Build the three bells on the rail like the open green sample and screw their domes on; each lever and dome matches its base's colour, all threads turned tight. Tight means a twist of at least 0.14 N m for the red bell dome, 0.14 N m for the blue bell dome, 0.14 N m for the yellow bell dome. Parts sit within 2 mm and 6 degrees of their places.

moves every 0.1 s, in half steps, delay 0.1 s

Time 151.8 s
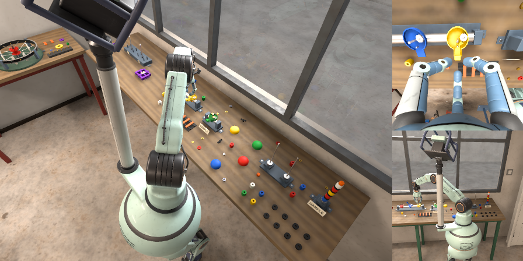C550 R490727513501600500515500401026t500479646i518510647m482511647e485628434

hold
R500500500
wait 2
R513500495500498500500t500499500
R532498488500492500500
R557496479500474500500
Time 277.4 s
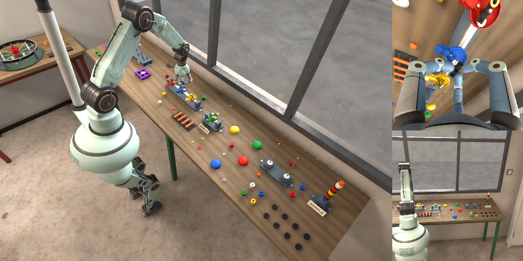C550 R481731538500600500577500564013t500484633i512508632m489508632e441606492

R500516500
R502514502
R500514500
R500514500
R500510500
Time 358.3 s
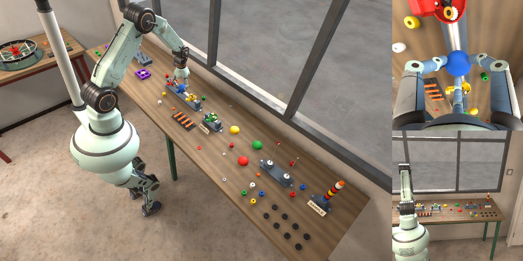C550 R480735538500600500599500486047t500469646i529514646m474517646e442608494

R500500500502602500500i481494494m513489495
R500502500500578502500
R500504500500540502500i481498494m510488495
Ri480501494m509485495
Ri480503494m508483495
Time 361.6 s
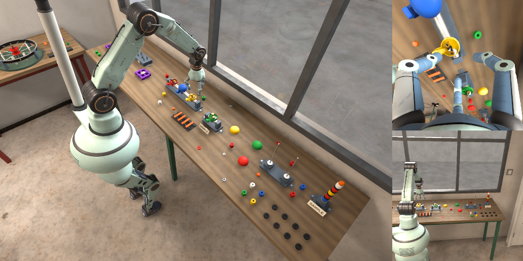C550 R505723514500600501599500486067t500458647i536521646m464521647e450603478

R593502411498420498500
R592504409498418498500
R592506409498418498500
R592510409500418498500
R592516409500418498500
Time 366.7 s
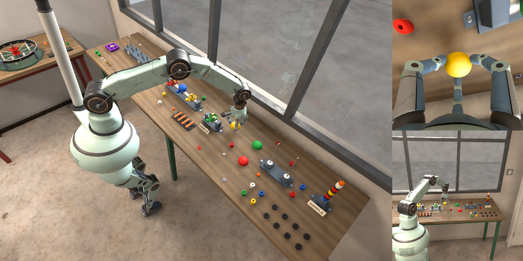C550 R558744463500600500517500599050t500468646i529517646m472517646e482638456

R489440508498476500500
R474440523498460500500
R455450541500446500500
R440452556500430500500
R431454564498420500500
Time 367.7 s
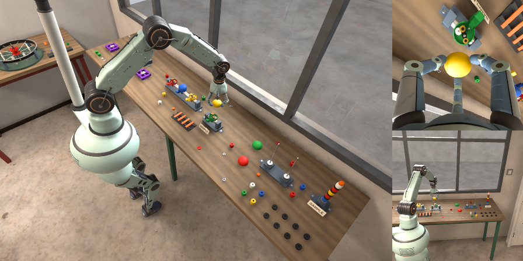C550 R529723490500600500416500555050t500468646i529517646m472517646e463610467

R412502580500410502500
R412504580500410502500
R415508577500416500500
R424510570500434500500
R436510559500454502500
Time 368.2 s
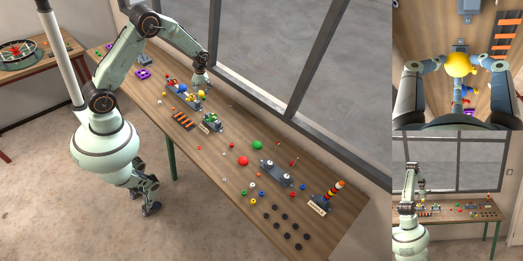C550 R505725511501600499403501476050t500468646i529517646m472517646e451603477

R453514542500474502500
R472514526
R488508510
R496502503502500502500
hold
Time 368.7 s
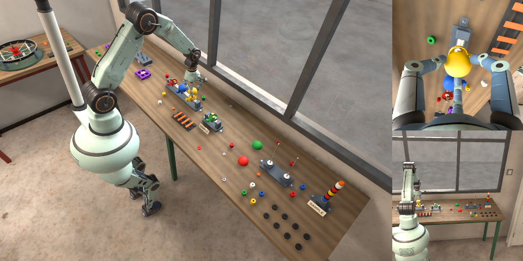C550 R496728519500600500408500461050t500468646i529517646m472517646e447603482

hold
hold
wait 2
R500512500
R500522500
R500522500
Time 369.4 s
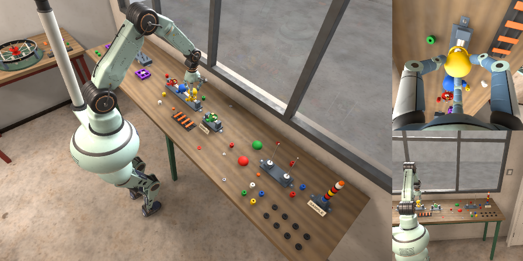C550 R496730519500600500408500461050t500468646i529517646m472517646e448604483

R500518500500500498500
R500518498
R500516500
R500514500
R500514500
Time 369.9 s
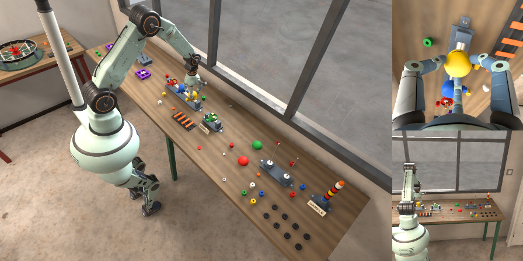C550 R496735519500600500408500461050t500468646i529517646m472517646e450607484

hold
hold
hold
R502502500500546500500
R502502500500592500500
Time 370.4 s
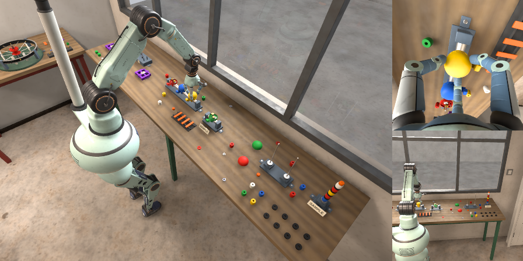C550 R496736519500600500407500464050t500468646i529517646m472517646e450607484

R502500500500610500500
R502500498502612502500
R502502498502612502500i488492496m511491496
R502502498500612500500
R502500498500612500500
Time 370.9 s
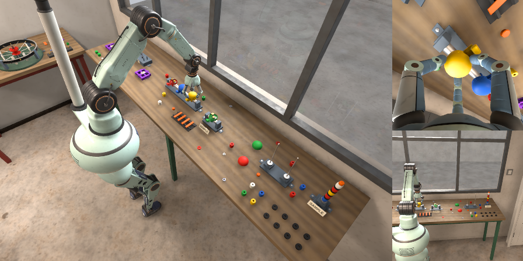C550 R497736519500600500428500569050t500468646i529517646m472517646e450607484

R502500498500612500500
R501500496500612500500
R499500496500612500500
R499500496502612502500
R500500498502612502500
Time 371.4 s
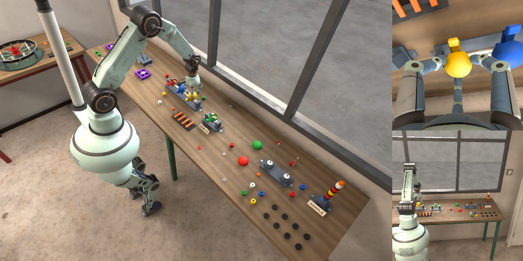C550 R497736519500600500524500597050t500468646i529518646m472517646e450607484

R500500498500612500500
R500500498500610500500
R498500498502612500500
R498500498502612502500
R498500498500612502500
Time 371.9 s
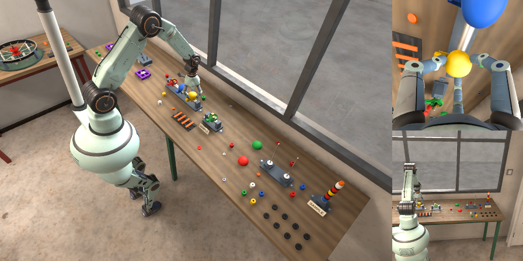C550 R496736518501600500592499539050t500468646i530517646m472517646e450607484

R498500498500612502500
R498500498500612500500
R498500500500612500500
R498500500502612500500
R498500500502612500500
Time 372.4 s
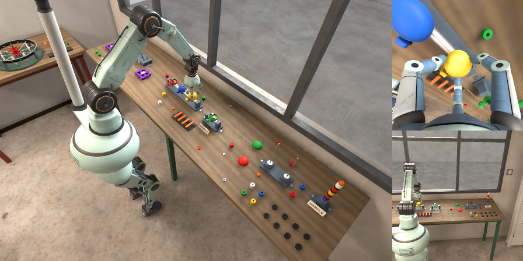C550 R496736519501600500573499432050t500468646i530517646m473517646e450607484

R500500500502612502500
R500500500502612502500
R500500502500612500500
R500500502500612500500
R500500502502612500500
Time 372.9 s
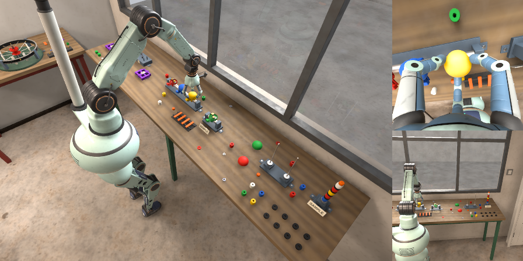C550 R496736519500600499477500403050t500467647i530517646m472516646e450607485

R502500500502604500500
R502500500500566500500
R500500500500524500500
hold
hold
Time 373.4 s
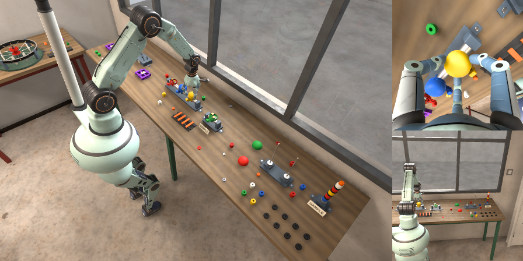C550 R496736519500600500433500426050t500467647i529517646m472516646e450607484

R502492500500500500500t500505499i494497498m506496498
R502486498500492500500t500501500i500500501m501500500
R502486498500454500500t500498500i502501500m498501500
R500494500498412500500t500495500i505502500m496502500
R500500500498392500500t500493500i505503500m494504500
R500502500500390500500
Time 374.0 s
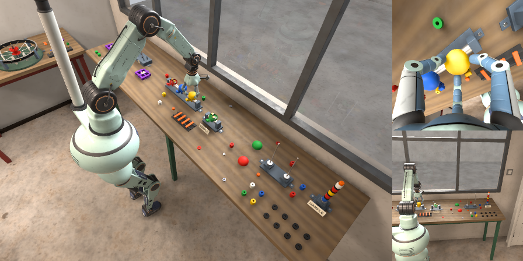C550 R496733519500600500462500408053t500466647i530517646m471517646e449606484

R500500500500390500500m497502500
R500500500500390498500
R500500500500388498500i501500500
R500500500498388500500
R500500500498388500500
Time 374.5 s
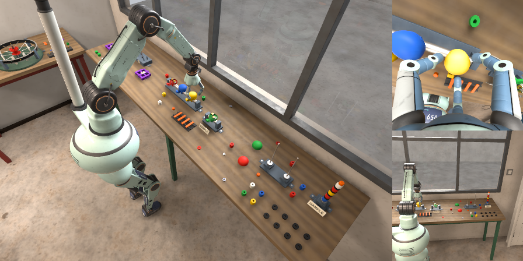C550 R496734519501600500560499420062t500460647i533520646m466520646e449606484

R500500500500388500500
R500500500500388500500
R500500500498390500500
R500500500498390498500
R500500500500388500500
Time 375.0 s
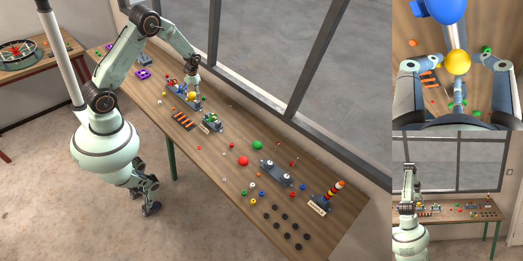C550 R496734519500600500599500512063t500460647i534519646m466520646e449606484

R500500500500388500500
R500500500498388500500
R500500500498388498500
R500500500500388498500
R500500500500388500500
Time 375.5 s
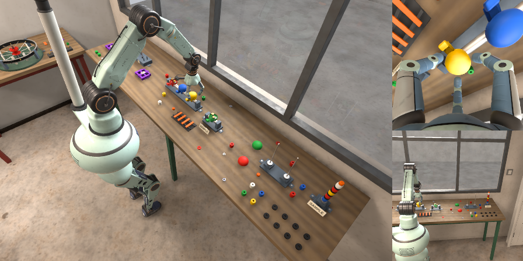C550 R496734519500600499539500592063t500460647i534519646m466520646e449606484

R500500500498388500500
R500500500498390500500
R500500500500390500500
R500500500500388498500
R500500500500388498500
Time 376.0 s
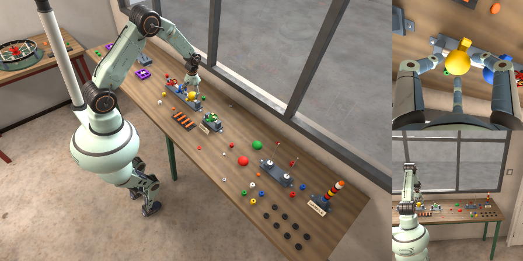C550 R496734519500600500433500574063t500460647i534519646m466520646e449606484

R500500500498388498500
R500500500498388500500
R500500500498388500500
R500502500500396500500
R500506500500436500500
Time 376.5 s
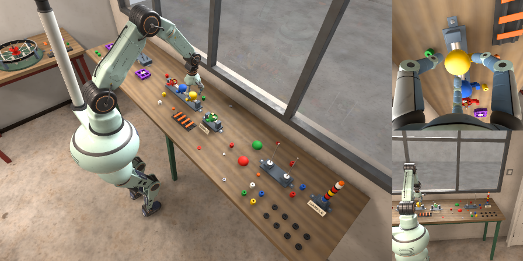C550 R496734519500600499402500479063t500460647i534519646m466520646e450606484

R500512500500476500500
hold
hold
hold
Rt500505500i496498500m504498500
hold
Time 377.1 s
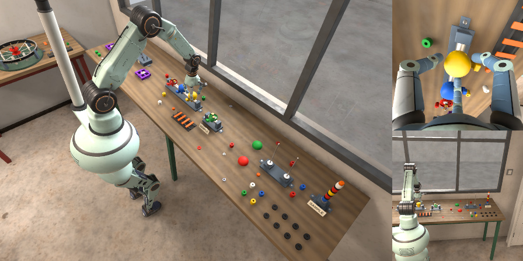C550 R496735519500600500408500460063t500460647i534519646m466520646e450607484

Rt500505500i496498500m504497500
Rt500505500i496498500m504497500
Rt500505500i496498500m504497500
Rt500501500i499500500m500501500
Rt500504499i496498499m505497499
Rt500508497i491495497m510494497
R500502500500508500500t500511496i487492495m514492495
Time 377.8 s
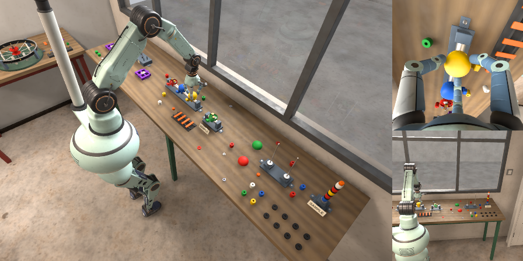C550 R496735519500600500408500461052t500467647i529517647m470517647e450607484

R500502500500546500500i488493496
R500500500500588500500
R500500500502608500500m511492496
R500502500502612500500
R500500500500612500500
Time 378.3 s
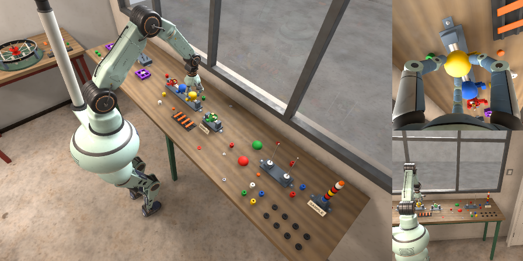C550 R496735519500600500403500524049t500468646i529516646m472517646e450607484

R500500500500612502500
R500502500502612502500
R500502500502612500500
R500500500500612500500
R500500500500612500500
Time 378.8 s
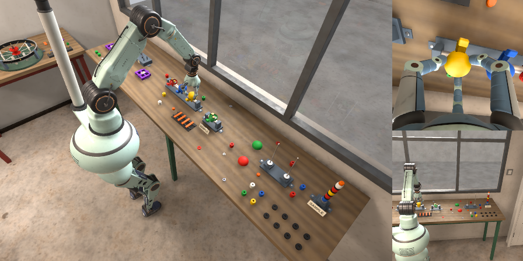C550 R496735519500600500482500598049t500468646i528517646m472517646e450607484

R500502500502612500500
R500500500502612500500
R502500500502614502500
R502502500502612502500
R500502500500610500500
